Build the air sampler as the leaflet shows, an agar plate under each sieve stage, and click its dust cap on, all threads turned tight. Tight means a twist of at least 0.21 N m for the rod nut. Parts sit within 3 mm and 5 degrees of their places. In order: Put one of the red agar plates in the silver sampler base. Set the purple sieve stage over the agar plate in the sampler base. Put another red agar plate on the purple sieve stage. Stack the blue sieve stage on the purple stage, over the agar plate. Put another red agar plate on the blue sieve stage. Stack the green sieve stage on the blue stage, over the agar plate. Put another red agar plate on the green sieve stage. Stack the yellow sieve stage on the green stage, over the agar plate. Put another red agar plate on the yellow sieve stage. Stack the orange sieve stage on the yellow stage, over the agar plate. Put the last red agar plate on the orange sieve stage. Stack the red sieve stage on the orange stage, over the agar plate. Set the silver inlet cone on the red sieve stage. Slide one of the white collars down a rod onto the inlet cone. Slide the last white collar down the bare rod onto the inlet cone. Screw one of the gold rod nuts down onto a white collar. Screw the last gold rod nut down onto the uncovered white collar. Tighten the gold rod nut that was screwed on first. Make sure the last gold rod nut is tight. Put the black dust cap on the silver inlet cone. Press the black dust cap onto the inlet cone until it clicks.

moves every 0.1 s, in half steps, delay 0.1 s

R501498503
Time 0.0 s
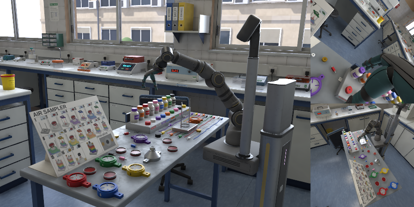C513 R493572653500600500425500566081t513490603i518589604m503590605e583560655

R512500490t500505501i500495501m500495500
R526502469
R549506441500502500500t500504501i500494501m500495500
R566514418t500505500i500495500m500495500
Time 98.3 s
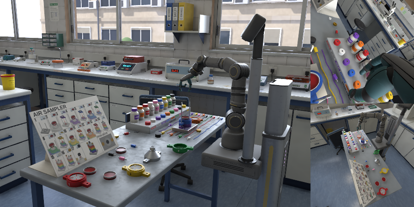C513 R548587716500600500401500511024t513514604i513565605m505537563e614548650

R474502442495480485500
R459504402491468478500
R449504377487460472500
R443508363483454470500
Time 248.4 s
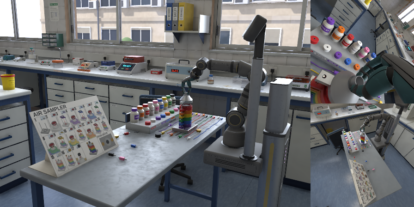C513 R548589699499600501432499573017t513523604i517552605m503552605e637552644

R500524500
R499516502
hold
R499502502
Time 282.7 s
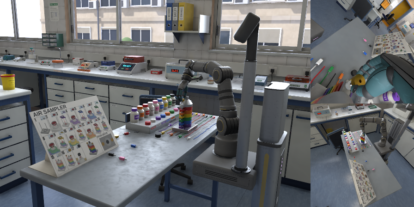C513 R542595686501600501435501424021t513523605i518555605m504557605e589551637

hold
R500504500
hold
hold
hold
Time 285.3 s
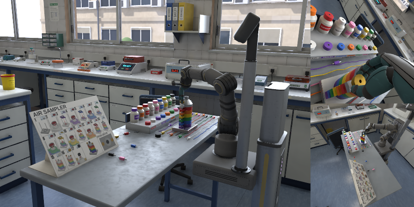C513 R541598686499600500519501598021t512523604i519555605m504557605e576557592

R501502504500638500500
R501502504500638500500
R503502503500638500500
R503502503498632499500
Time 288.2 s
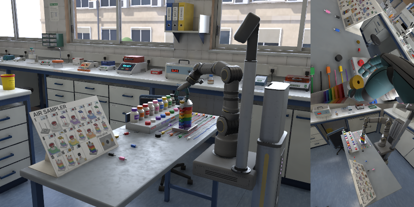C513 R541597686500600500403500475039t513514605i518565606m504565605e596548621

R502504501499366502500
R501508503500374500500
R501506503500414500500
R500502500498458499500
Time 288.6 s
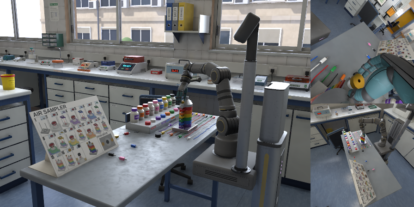C513 R541598686500600500456500410039t513514605i518565606m504565605e585553641

hold
R500500500500498500500
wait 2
Rt500504500i500496500m500497500
Rt500507500i500494500m500495500
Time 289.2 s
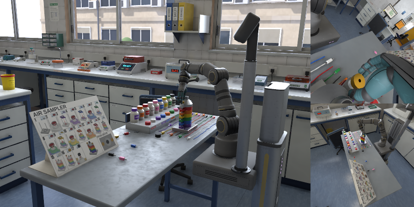C513 R542598686500600500461500408039t513514605i518565606m504565605e585553642

Ri500494500m500495500
Rt500505500i500494500m500495500
Rt499500500i500494500m500495500
Ri500498500m500495500
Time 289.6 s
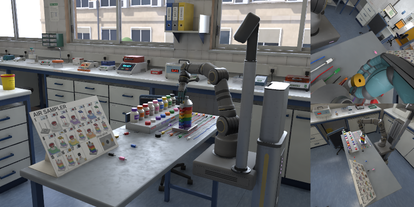C513 R542598686500600500460500408026t513519605i518558606m504559605e585553642

Rm499495500
Rt500502499i500496499m500500499
Rt501510498i500492498m500498499
Rt501515496i499489497m500497498
R500500500500508500500t501515497i499489497m500496499
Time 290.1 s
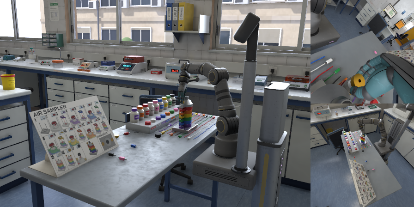C513 R541598686500600500460500408023t512520604i518556606m504556605e585553642

R500500500500548500500i499488497m500496499
R500500500501592498500t502514497
R500500500500624500500
R500500500500634500500t503515496
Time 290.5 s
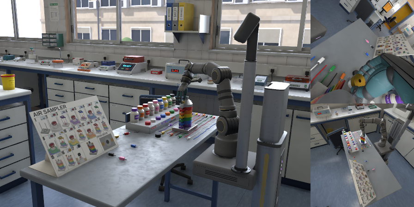C513 R541598686500600500431500428022t512521604i518556606m503555605e588551638

R499500502500636500500t503517495i499487496m500495498
R499500502500636500500t503519494i499486495
R497500501500636500500e537502386
R497500501500636500500
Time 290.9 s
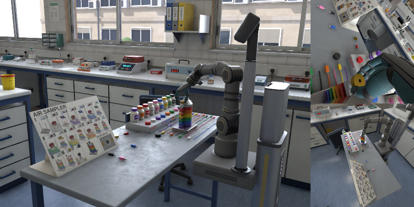C513 R541598686500600500401500515022t512521604i517556606m503555605e599548614

R497500501500636500500
R497500501502634501500
R499498502503634499500e448524421
R499500502503636499500
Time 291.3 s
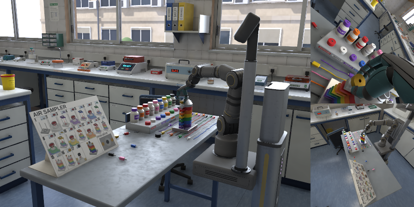C513 R541598686500600499437500578021t511521604i517556606m503555605e599550601

R499500502501636498500
R499500504501636498500e388526485
R499498504500636500500
R499500504500638500500e374534531
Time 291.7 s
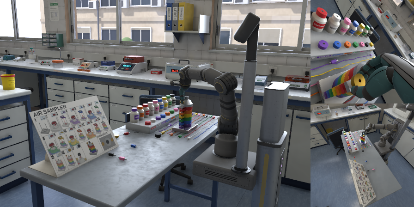C513 R541598686500600500527500596021t511521604i517556606m503555605e577556593

R501500503500638500500
R501500503500636500500
R501500503500636500500
R501500503498628499500
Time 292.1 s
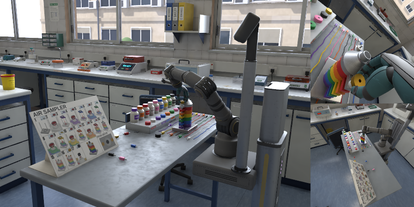C513 R541599686500600501591500542022t511521604i517556606m503555605e556564604

R499500502498588499500
R499500502498544499500
R500498500499512502500t505519495
hold
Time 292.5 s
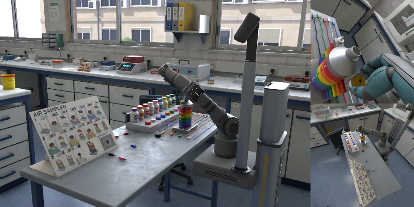C513 R541599686501600500600499504021t511521604i517555605m503555605e549569614

hold
R499498502t503514497i500489497m501496499
R499496502500492500500t501505499i500496499m500499500
R499494502500452500500t499500500i500501500m500501500
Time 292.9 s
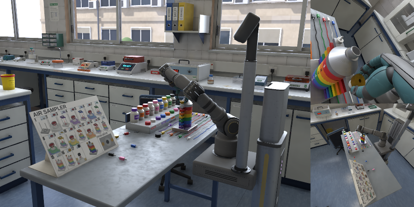C513 R542599686500600500600500505022t512520604i517556606m503555605e549569614

R497492501500408500500t500499500i500501500m500501500
R498492499500376500500t500498500i500501500m500502500
R498496499500366500500t500497500i500502500m500502500
R498498499500362500500t500495499i500505499m500505499e626450433
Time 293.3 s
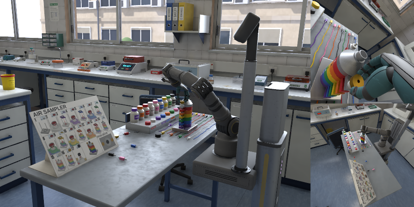C513 R541597686500600500582500557027t512519605i517559606m503558605e557563604

R500500500500364500500t500495500i500507499m500506500
R500502500500364500500t501497500i500505500
R499502502500364500500i500502500e614474490
R499502502500364500500
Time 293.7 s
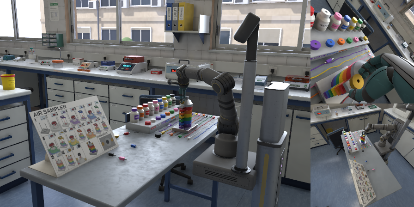C513 R541597686500600499511501599037t512514604i517565605m503563605e580555594

R499500502502366501500
R499500502502366501500m501501500
R501500503502364501500
R501500503500364500500
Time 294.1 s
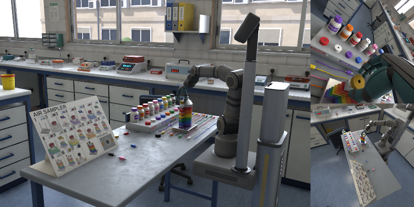C513 R541597686500600499433500574038t512514604i517565605m503564605e598551599

R501500503502364501500
R501500504502364501500
R501500504502364501500
R501500503500364500500
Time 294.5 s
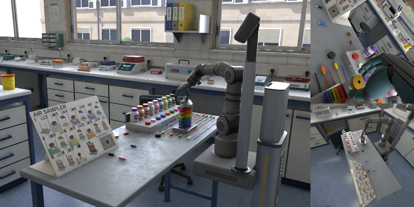C513 R541598686500600500400500499038t512514604i517565605m504565605e599548615

R501500503500364500500
R502504501500364500500
R501508503499372502500e450532590
R500506500497412501500
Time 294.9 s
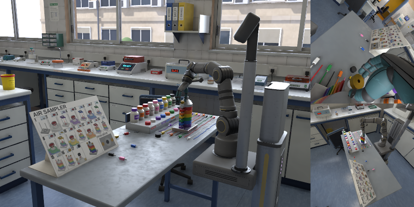C513 R541598686500600501443501418038t512514604i517565605m504565605e586552638

R502502501498456499500
hold
hold
R499500502500502500500
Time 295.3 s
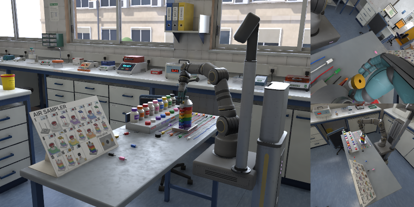C513 R542598686500600500460500408038t512514604i517565605m504565605e585553642

Rt500503500i500498500m500497500
Rt500505500i500495500m500495500
Rt500505500m500495500
Rt500504500i500495500m500495500
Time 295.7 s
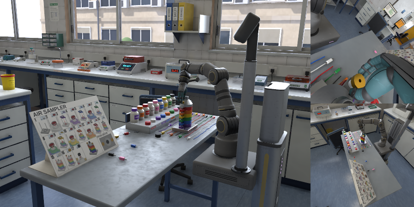C513 R542599686500600500459500409032t513517604i517562605m504561605e585553642

Rt500504500i500496500m500495500
Rt500504500i500496500m500495500
Rt500504500i501500500m499500500
Rt500505499i500496499m500498499
Rt501512497i500492498m500495498
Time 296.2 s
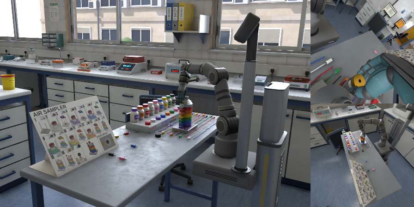C513 R542598686500600500459500409025t513521605i518558605m503558606e585553642

Rt502518494i499487496m500492497
R500500500500508500500
R500500500500546500500t501518495i499487497m500492498
R498500499500592500500m501493498
R498498499500624500500
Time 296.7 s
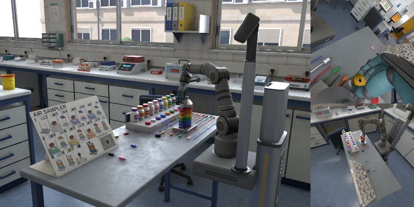C513 R542599686500600500445500416021t512522604i517557605m503556605e586553641

R498500499500634500500
R497500501500634500500
R497500501500634500500t503519494m500494498
R497500501500636500500
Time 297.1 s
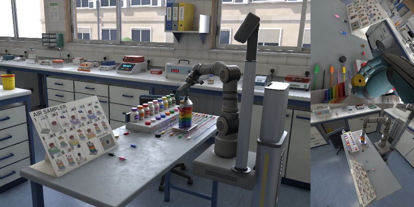C513 R541599686500600500401500484021t511522604i517556605m504555605e595548624

R499500502502636501500
R499500502502636501500e506516402
R499500502502636501500
R497500503500636500500
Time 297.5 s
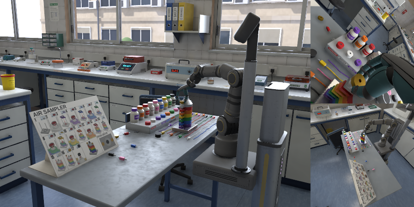C513 R541599686500600500423500564021t511522604i517557606m503556605e601549605

R497500503501636498500t505518495i500487496
R499500504501636498500e407518469
R499500504501636498500
R499500504501636498500e391518518
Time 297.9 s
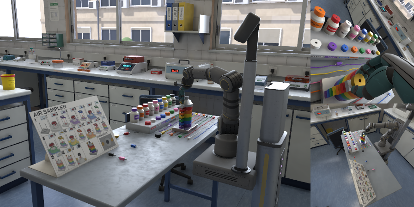C513 R541599686500600500497500600021t512522604i518556606m503555605e590552595

R499500504500636500500
R499500504500638500500e381532553
R499500502500638500500
R499500502498638499500
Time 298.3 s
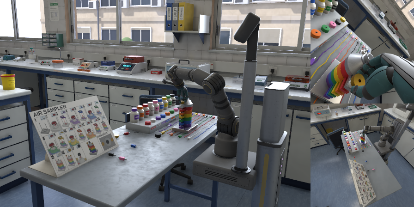C513 R541599686500600501573500568021t512522604i519556605m503555605e570556600

R499500502498628499500
R499500504498588499500
R499500502497542501500
R499500502497512501500
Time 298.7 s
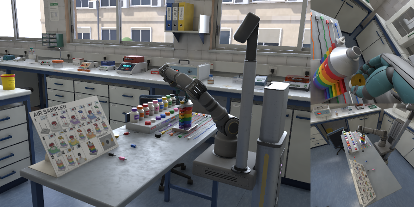C513 R541599686501600501600499506021t511522604i519556605m503555605e552566613

hold
hold
R499498502t504514496i499491497m501496499
R499496502499492502500t502505499i499497499m500499499
R499494502499452502500t500499500i500501500m500501500
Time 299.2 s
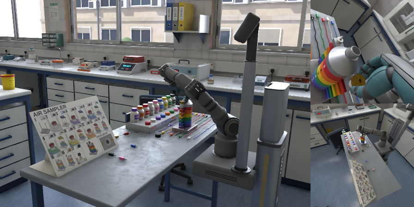C513 R541599686501600500600499503021t511522604i519556605m503555605e551567615

R497490501499406502500t500499500i500501500m500501500
R498490499498374499500t500498500i500501500m500501500
R496494499498366499500t500498500i500502500m500502500
R498498499500364500500t500495500i500505500m500506500
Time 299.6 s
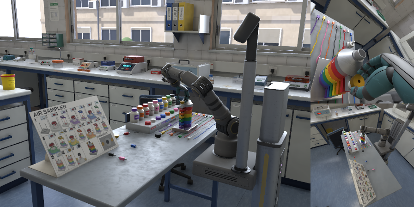C513 R541598686500600500588500547026t511519604i518558605m503558606e560560605

R498502499500364500500t501494500i500506500m500507500
R498502499500364500500t501496500e611480464
R497502501500364500500
R499498502502364501500
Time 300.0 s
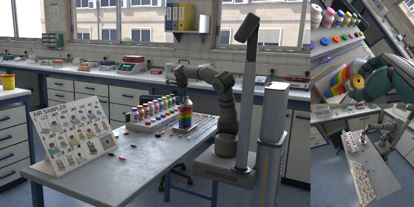C513 R541598686500600499522501597037t512514604i518564605m503564605e583553596

R501498503502364501500
R501498503502366501500
R501500503500366500500i499500500
R501500504500364500500t501500500
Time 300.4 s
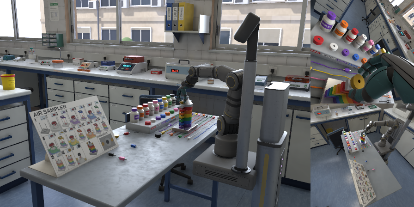C513 R541598686500600499434500575038t512514604i518565605m503565605e602550603

R501500504502364501500
R501500504502364501500
R501500503502364501500
R501500503500364500500
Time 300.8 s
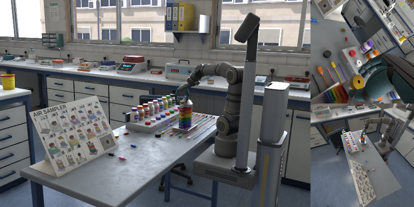C513 R541598686500600500401500510038t513514604i517565605m503565605e600548616

R501502503500364500500
R501504503500364500500
R502508501499372502500e445532588
R500506500497412501500e466524558
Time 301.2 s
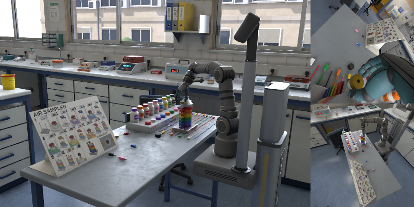C513 R542598686500600501434501425038t513514604i517565605m503565605e586551638

R502504501497456501500
R500500500
hold
hold
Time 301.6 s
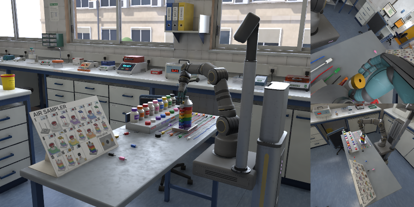C513 R542599686499600500459500409038t513514604i517565605m503565605e584553642

Rt500503500i500497500m501497500
Rt500505500i500495500m501495500
Rt500505500i500495500m500495500
Rt500504500i500495500m500495500
Rt500504500i500495500m500495500
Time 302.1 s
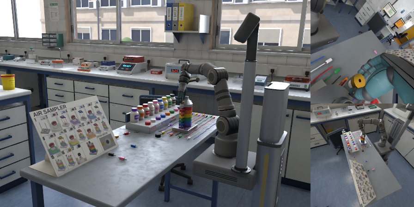C513 R542599686499600500459500409030t513518604i517560605m504561605e584553642

Rt500504500i500494500m500495500
Rt500504500i501500500
Rt500506499i500495499m500498499
Rt501513496i500490497m500496498
Rt501519494i499486496m500493497
R500500500501508498500
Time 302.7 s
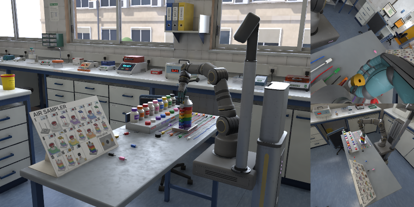C513 R542599686499600500459500409023t513521605i518557606m503557606e584553642

R500498500501548498500t501518495i499486496m500492498
R498498499501592498500
R500498500500624500500m501494498
R500498500500634500500t503516495i499488496m501495498
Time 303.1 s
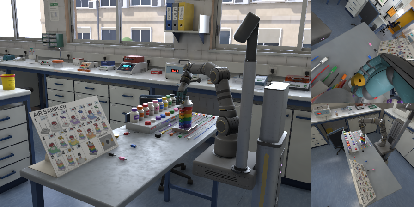C513 R541599686501600500437501422021t512522604i518556605m503555605e587551637

R500500500500636500500t504518495i499487496
R500500500500636500500t504519494m500494498
R500500500500636500500
R500500500502634501500t505519494
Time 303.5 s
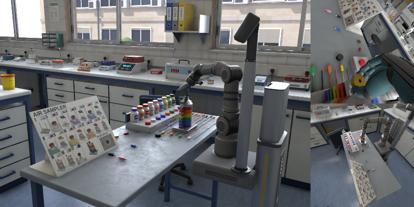C513 R541599686501600499400501496021t511522604i518556605m503555605e598548619

R497498501502634501500e508516407
R497498501503634499500
R497500501501636498500
R497500501501636498500
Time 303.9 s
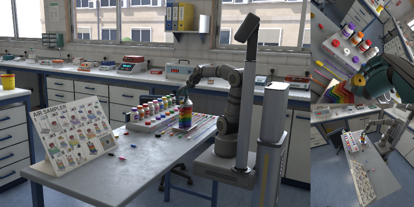C513 R541599686500600499438501579021t512522604i518557606m503555605e599551599

R497500501501636498500e416512474
R497500501503636499500
R499500502501638498500e409506529
R499500502501636498500
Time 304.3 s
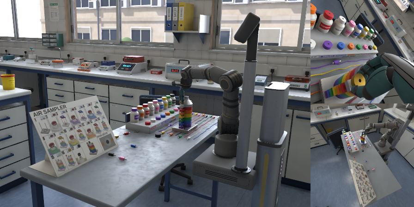C513 R541599686499600499508501600021t512522604i518557606m503555605e588552596

R499498502501630498500
R499498502500624500500
R499498502500626500500
R499498502498628499500
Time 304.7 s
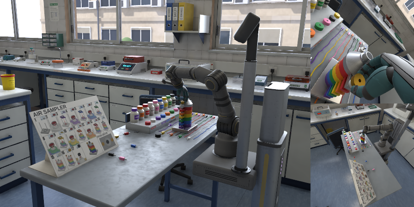C513 R541599686500600501578500562021t512522604i518557606m503555605e572554606

R499500502498600499500
R499500502498554499500
hold
hold
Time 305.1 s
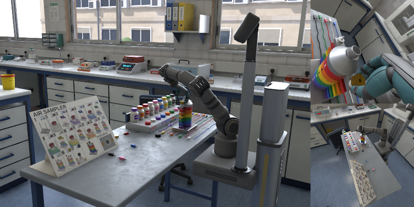C513 R541599686500600501600500504021t512522604i518556606m503555605e555563616

R499498502499500502500t505518495
Rt505512497i499490497m501496498
Rt502505499i500496499m500498499
Rt499500500i501500500m500501500
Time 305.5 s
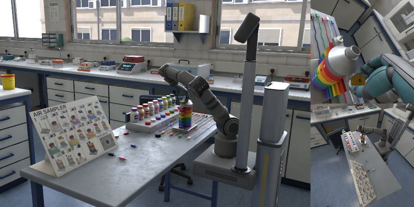C513 R541599686500600500600500503022t513522604i517557606m503555605e555563616

R499494502500468500500t499499500i500501500
R497492501500426500500t500499500i500501500m500502500
R498490499500390500500t500498500i499502500m500502500e605440446
R498494499500376500500t500496500i500503500m500503500e622442446
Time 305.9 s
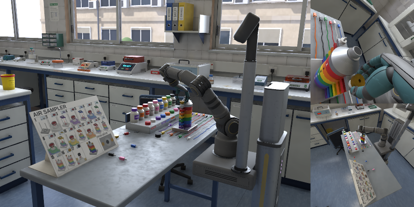C513 R541598686500600501598500521026t512520604i518559606m502558606e559560612

R499500502498372499500t500494500i500506500m500507500e617460447
R497504501499374497500t501495500m501506500
R498502499500374500500t501497500i500503500
R499500497500374500500
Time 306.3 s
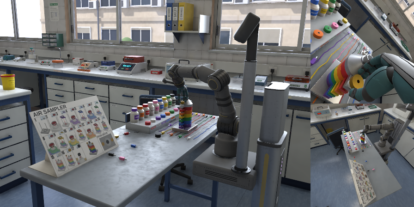C513 R541598686500600499546501589037t512514604i518565606m503564606e583552600

R500498500502372501500
R499498504502372501500
R499498504501372503500
R501498503500374500500e556488544
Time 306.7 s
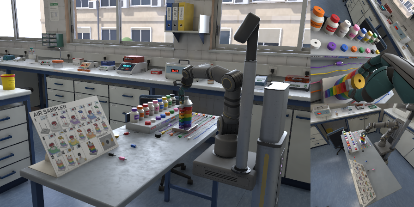C513 R541598686500600499468501595038t513514604i518565606m503565606e598551599

R501500503500374500500
R501498503502374501500
R501500503502372501500
R501500503502372501500
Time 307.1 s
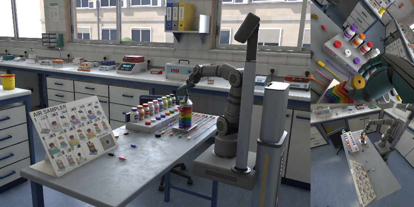C513 R541598686500600499415501553038t513514604i518565606m503565606e603549607

R501500503500372500500
R501500503500372500500
R501502503500372500500
R501506503499374502500
